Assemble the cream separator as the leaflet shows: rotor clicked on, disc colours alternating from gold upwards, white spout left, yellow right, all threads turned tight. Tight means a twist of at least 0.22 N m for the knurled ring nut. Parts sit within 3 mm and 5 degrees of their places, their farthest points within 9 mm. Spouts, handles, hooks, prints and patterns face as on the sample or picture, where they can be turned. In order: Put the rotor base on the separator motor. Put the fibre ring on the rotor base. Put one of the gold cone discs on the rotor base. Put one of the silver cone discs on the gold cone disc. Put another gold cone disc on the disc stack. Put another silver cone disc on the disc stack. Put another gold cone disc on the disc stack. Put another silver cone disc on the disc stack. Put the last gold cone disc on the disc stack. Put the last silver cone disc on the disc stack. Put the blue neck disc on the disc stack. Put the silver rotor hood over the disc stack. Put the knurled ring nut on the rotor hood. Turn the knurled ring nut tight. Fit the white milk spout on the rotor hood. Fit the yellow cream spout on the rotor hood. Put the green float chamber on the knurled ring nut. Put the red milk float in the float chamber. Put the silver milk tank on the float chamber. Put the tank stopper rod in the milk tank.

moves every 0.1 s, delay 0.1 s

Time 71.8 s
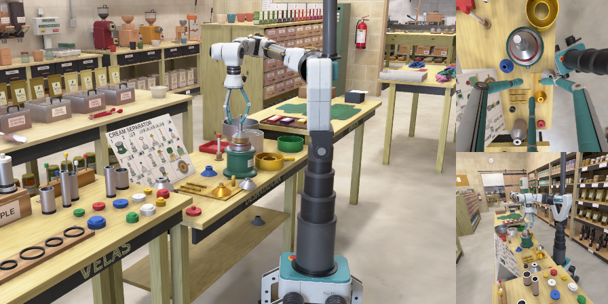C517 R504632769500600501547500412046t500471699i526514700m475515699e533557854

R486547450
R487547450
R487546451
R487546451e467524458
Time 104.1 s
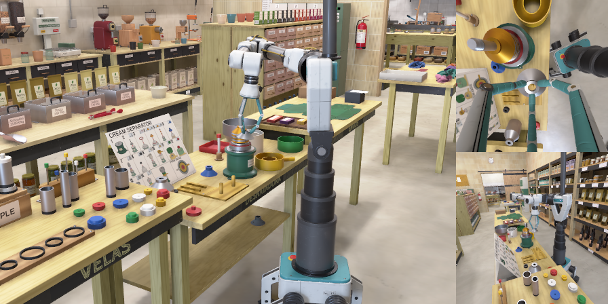C517 R518636767492600500546504411027t500479699i518510699m484510699e532559854

R494442536500500497500
R492455544500500497500
R492471549500500496500
R491494549
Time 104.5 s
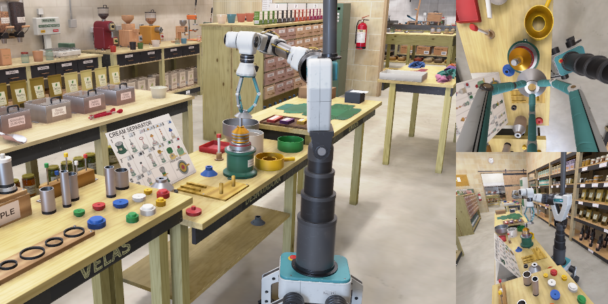C517 R515618781495600499546502411027t500479699i518510699m484510699e547555862

R492514544501500497500
R495524530501500497500e528514511
R497524516
R499515504
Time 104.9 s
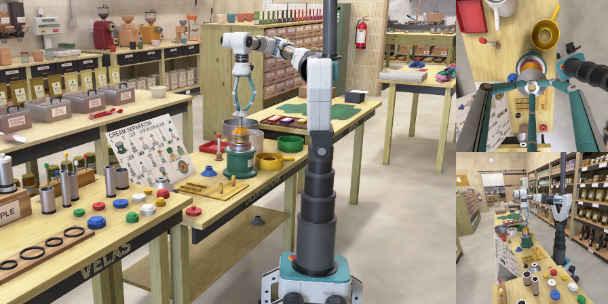C517 R513623796500600499546500411027t500479699i518510699m484510699e561560869

R500507499
hold
R501500499
hold
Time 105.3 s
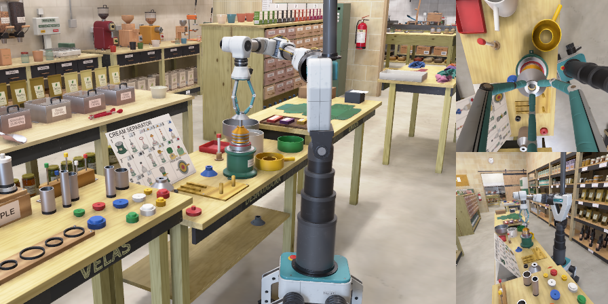C517 R512625796500600500546500411027t500479699i518510699m484510699e561561869

hold
hold
R501500497
R500501497
R500506497
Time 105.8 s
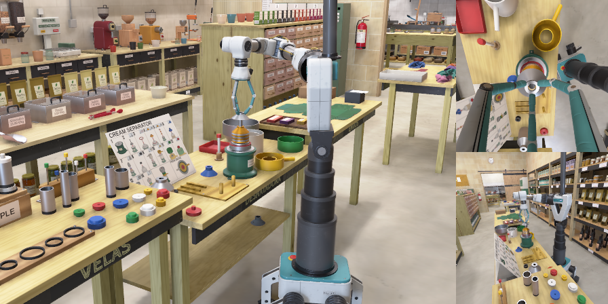C517 R512625796500600500546500411027t500479699i518510699m484510699e561561869

R501511498t500505499i490496497m508497498
R501519498
R502526498
R501528499
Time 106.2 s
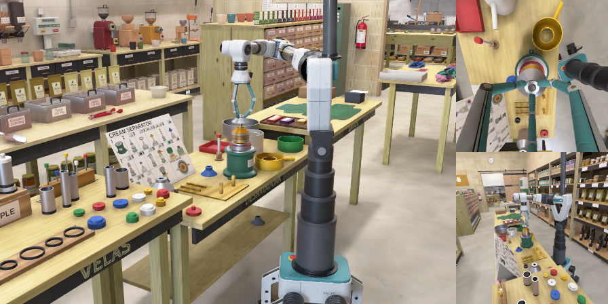C517 R512630795500600500546500411027t500479699i517510699m484510699e561562869

R501526499
R501519499
R501512498
hold
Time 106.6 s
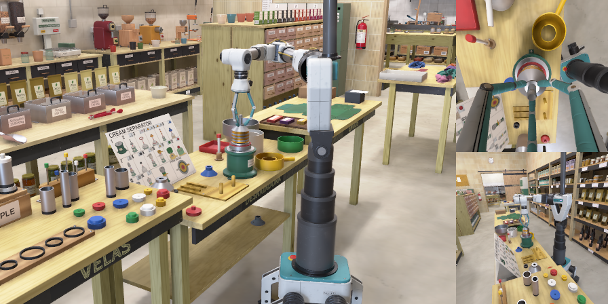C517 R512639796500600500546500411027t500479699i517510699m483510699e561566869

hold
hold
Rt500502500i495498499m504498499
R500499499t500501500i500500501m500500501
R500492499t500499500i501500500m499501500
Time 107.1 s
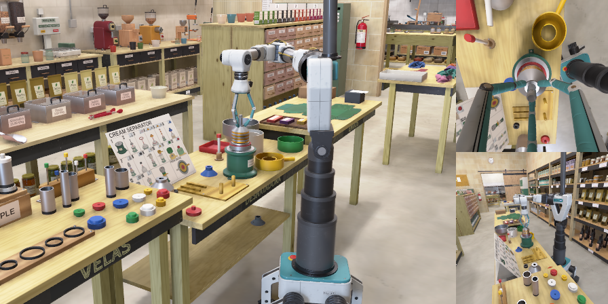C517 R512639795500600500546500411028t500479700i517510699m483510699e561566869

R501482499500499500500t500498500i501501500m499501500
R501463498500496500500i502501499m498501499
R500448498500492500500t500497500m498502500e503484499
R495442498500487500500t500494500i506503500m494504500e498480497
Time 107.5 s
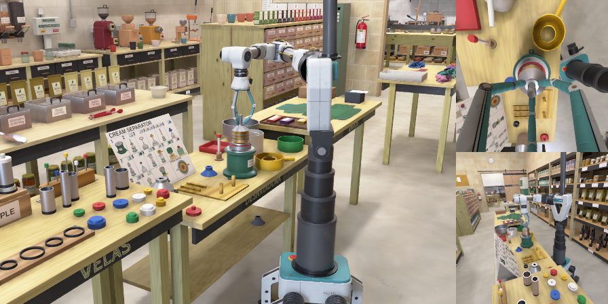C517 R512634796500600500547500412031t500477700i519511699m482511699e561565869

R489447498500484500500m494503501
R475467497501481500500m495502500
R462489496501481500500t500499500
R451512496500481499500
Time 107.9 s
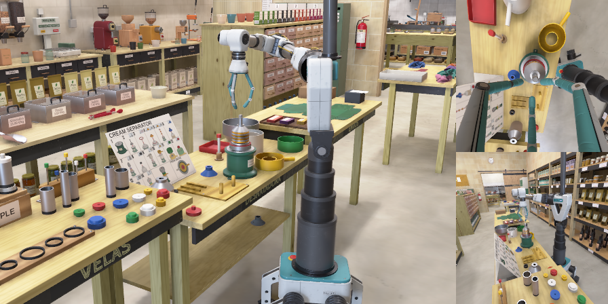C517 R509617795500600500562500422044t500471700i524514699m475514700e557558867

R447528496500481500500
R449541496500481500500
R454548496500481501500e476515490
R462555497500481501500e479516490
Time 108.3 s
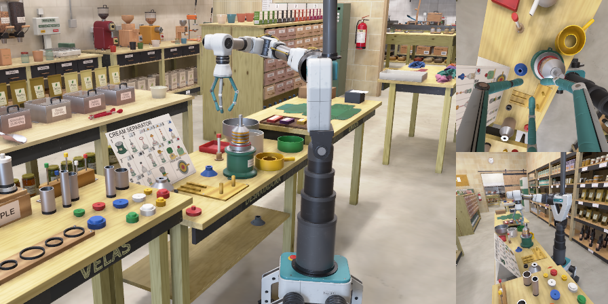C517 R491624794501600500579499438045t500471700i525514699m475515699e546560863

R470560498500481502500
R479564498500480502500
R486566498500481501500
R492567498500483501500
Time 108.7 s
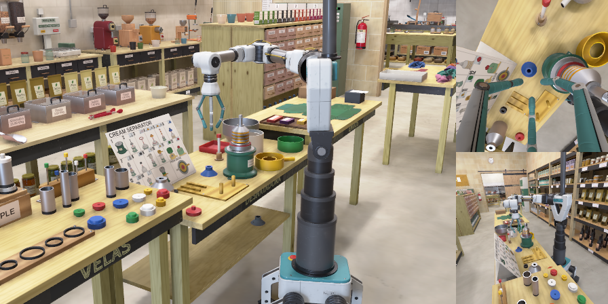C517 R479645793501600500591499458045t500471700i525514699m475515699e538567859

R497568499500487501500
R499566499500492501500
R501563499e495524495
R501549499
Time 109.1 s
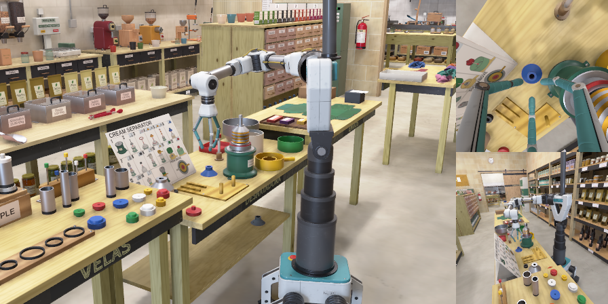C517 R477669793501600500597499474045t500471700i525514699m475515699e535577857

R501534499
R501517499
R501507499
hold
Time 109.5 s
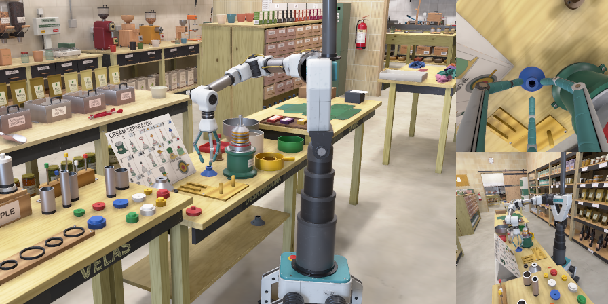C517 R477683793501600500597499475045t500471700i525514699m475515699e533582855

R501500499
hold
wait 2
R501509500t500502500i499500500m501499500
R501518500t500506499i494497499m507496499
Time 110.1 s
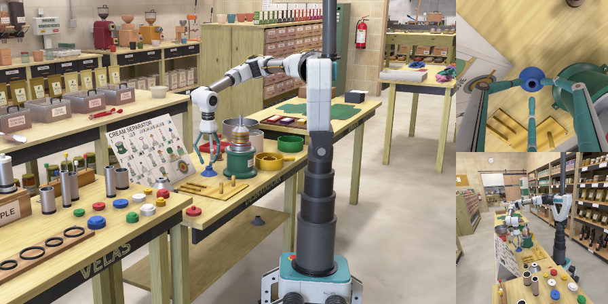C517 R477684793500600500597500475045t500471700i525514699m475515699e533582855

R501520500t500502500i499500500m502499500
R500513499t500503500i497498500m503498500
R501506499t500499501i502501501m498501501
Rt500499500
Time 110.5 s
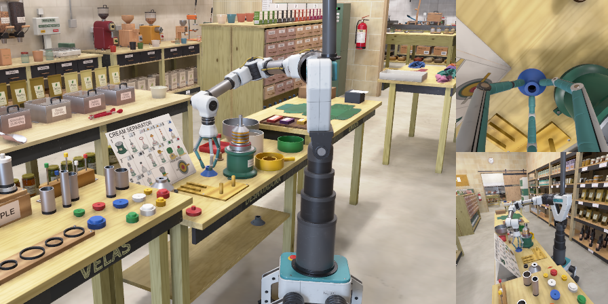C517 R477690793500600500597499475037t500475699i522513699m478512699e533585854

Rm499501500
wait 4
R500498499
hold
hold
Rt500505500i496497500m504498500
hold
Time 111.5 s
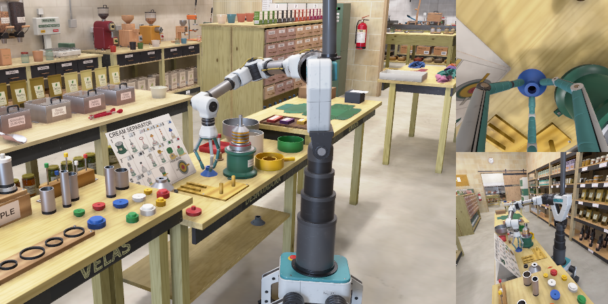C517 R476690793500600500597500475040t500474699i523513699m477513699e533585854

Rt500505500i496498500m504498500
Rt500504500i496498500m504498500
Rt500504499i495497499m505497499
Rt500508498i490494497m510494497
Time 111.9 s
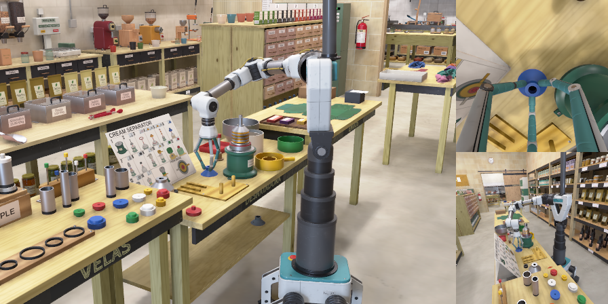C517 R476690793500600500597500475029t500480700i518511700m482511700e533585854

Rt500509497i488493496m512493496
hold
hold
Rm511493496
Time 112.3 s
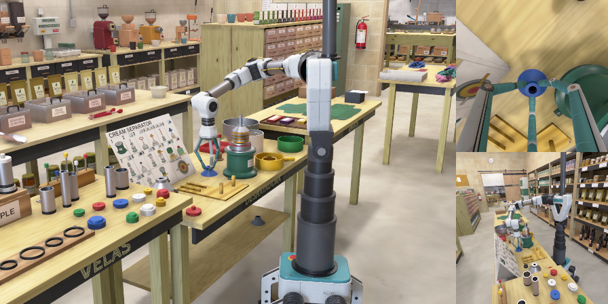C517 R476690793500600500597500475027t500481699i517510699m483511699e533585854

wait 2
R501490499
R501480499
R500462499
R501448499
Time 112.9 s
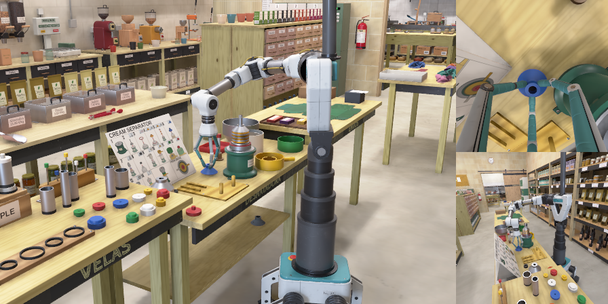C517 R476687793500600500597500475027t500481699i517510699m483511699e533584855

R502436499e509473509
R505431499e510471509
R509429499e512472509
R512430500i488494496e514474509
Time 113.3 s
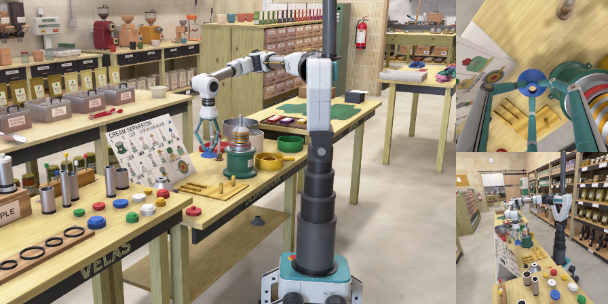C517 R477665794500600500597500475027t500481699i517510699m483511699e536576857

R515430500e514475508
R517431500e516475509
R520432499
R523433500
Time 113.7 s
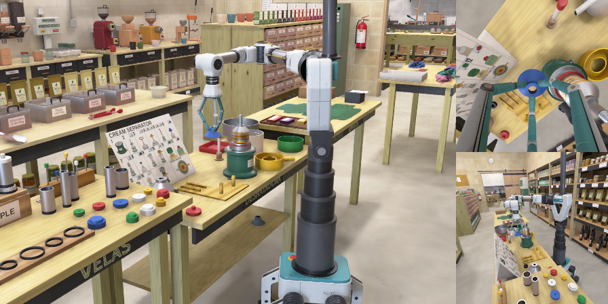C517 R482641794500600500597500475027t500481699i517510699m483510699e540566860

R529436500
R536441501
R546455502
R554472502
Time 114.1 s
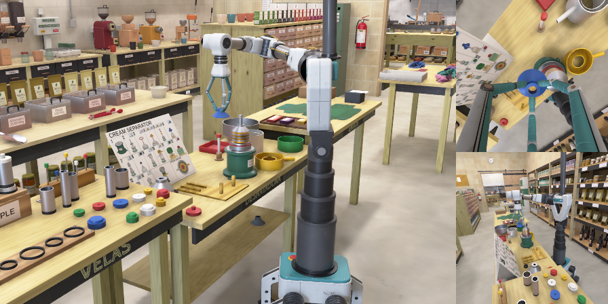C517 R492620795500600500597500475027t500481699i517510699m482510699e546559863

R554496502
R548514501e536507514
R532523500e526510510
R517523499e517509507
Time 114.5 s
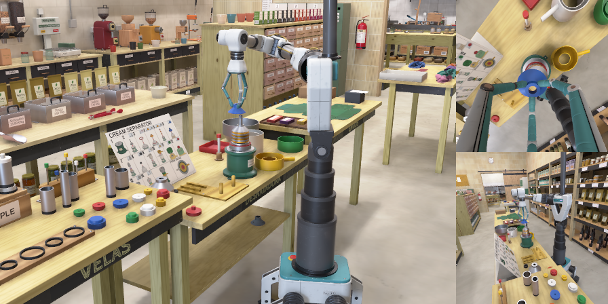C517 R511620796500600500597500475027t500481699i517510699m482510699e560560869

R506516499
hold
hold
hold
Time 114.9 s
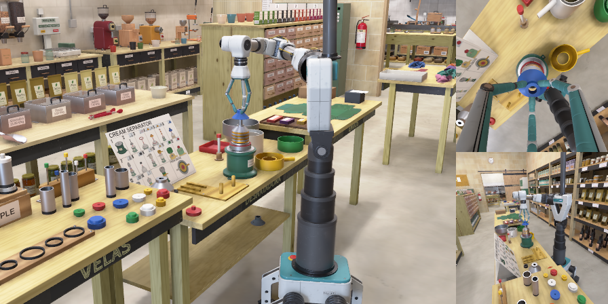C517 R512624796500600500597500475027t500481699i517510699m482510699e561561869

R501499498
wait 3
R501501499
R500504499
R500510499
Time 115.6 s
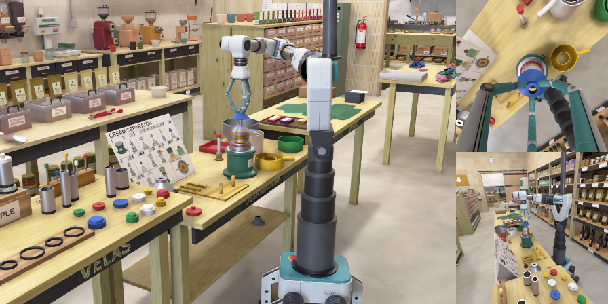C517 R512625796500600500597500475027t500481699i517510699m482510699e561562869

R500516499
R501525499
R501530499
R501526498
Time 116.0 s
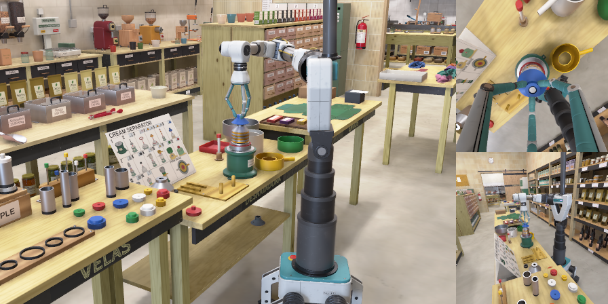C517 R512631796500600500597499475027t500481699i517510699m482510699e561563869

R501517498
R501507498
R501502499
hold
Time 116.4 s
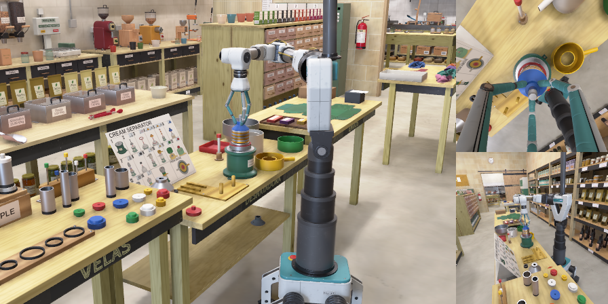C517 R512637796500600500597500475027t500481699i517510699m483510699e561566869

hold
Rt500503499i494497498m506497498
R501497499t500499500i500500501m501500500
R501490499i501501500m499500500
R500481498t500499500i501501500m499501500
R499466497t500498500i502501499m498501500
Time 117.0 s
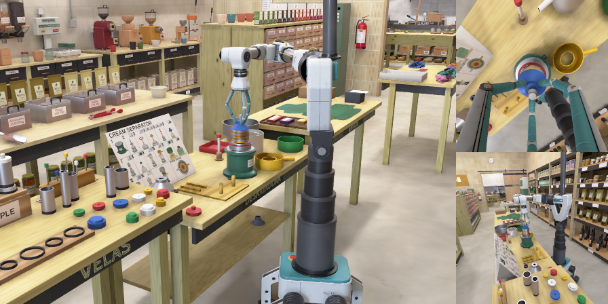C517 R512636796500600500597500475030t500479699i519511700m481511699e561566869

R497455493t500497500i502501500m498501500e496483497
R488456482t500492500i507504500m493504500e479480491
R478466470t500487500i511506500m489506500
R467481457
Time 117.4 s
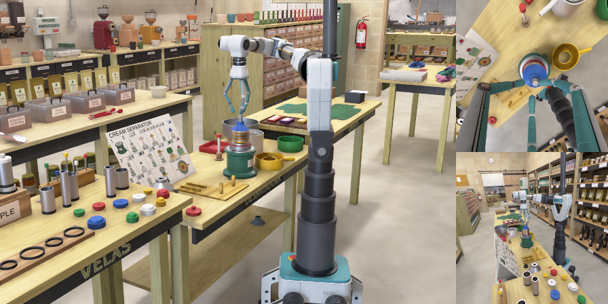C517 R510622793500600500597500475041t500473699i523514700m476514699e558561868

R460492449
R458499445i502501500
R458503444e444491460
R459508445
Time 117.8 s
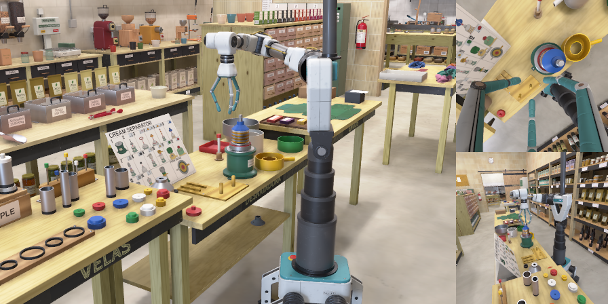C517 R496620776501600500597499475058t500465699i531518699m469518699e537556857

R459513446
R459518447
R459521447
R460523448
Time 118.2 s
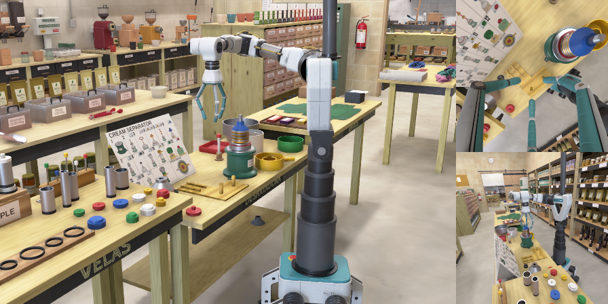C517 R480626755501600500597499475058t500465699i531518699m469518699e515555836

R461525449
R461527449
R461528450
R462529450
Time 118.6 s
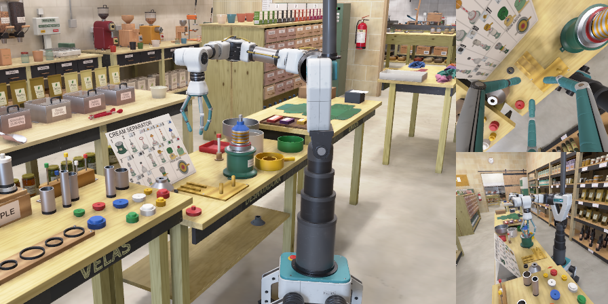C517 R468634740501600500597499475058t500465699i531518699m469518699e505559822

R462530450
R463531451
R462531451
R462531451
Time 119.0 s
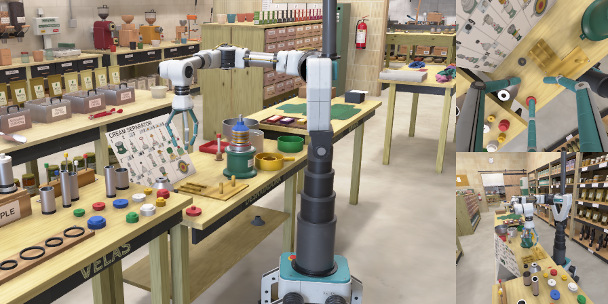C517 R452646720501600500597499475058t500465699i531518699m469518699e495567797

R463531451
R463531452
R466530456
R475526467
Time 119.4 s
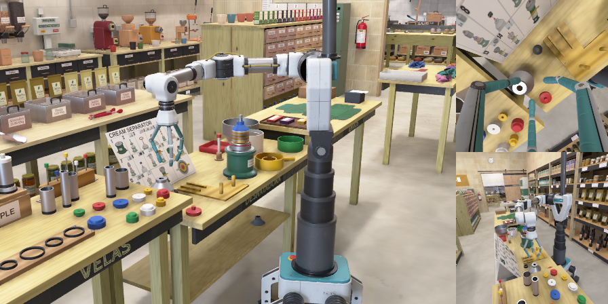C517 R441656706502600500597498475058t500465699i531518699m469518699e493573780

R486521480
R494513492
R498506498
hold
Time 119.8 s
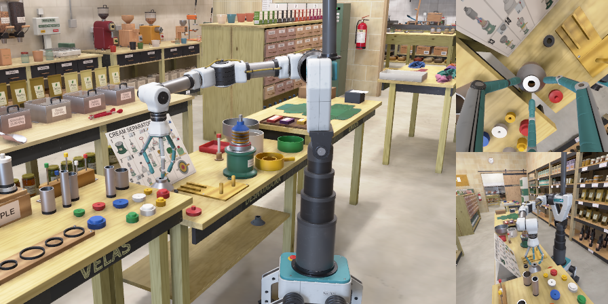C517 R435663699501600500597499475058t500465699i531518699m469518699e494578765

hold
hold
R501499499
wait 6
R502499500
hold
